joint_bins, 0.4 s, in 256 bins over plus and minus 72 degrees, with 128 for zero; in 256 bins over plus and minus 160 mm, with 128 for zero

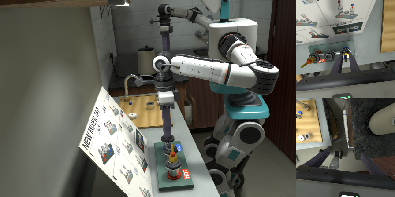R joints 120 53 -97 109 -67 101 -123, 400 -241 1070, 0 0 -100, 0 -100 0, 128. L joints 123 103 -112 108 86 -101 19, 306 538 932, 0 0 -100, 24 -97 0, 24. Torso joints 342. Base. Camera 188 1274 1367, 22 -90 -37, -98 -20 -9

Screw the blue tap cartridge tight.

128 128 128 128 128 128 128 255 132 128 125 128 127 127 44 40 128 128 128 128
